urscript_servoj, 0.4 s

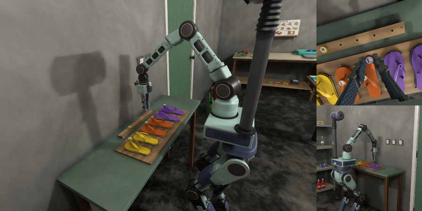R joints 16 36 22 98 -17 49 14, 542 7 99, 0 0 -100, 0 -100 0, 21. Torso joints 345. Base. Camera -40 858 612, 44 -78 -44, -88 -47 -6
servoj([0.2714, 0.6238, 0.3829, 1.7125, -0.2900, 0.8618, 0.2386])
rq_move(216)
set_torso([0.345])
set_base([0.000, 0.000, 0.0000])

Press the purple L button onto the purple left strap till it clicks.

servoj([0.4492, 0.5300, 0.3723, 1.8546, -0.2604, 0.8147, 0.0606])
rq_move(255)
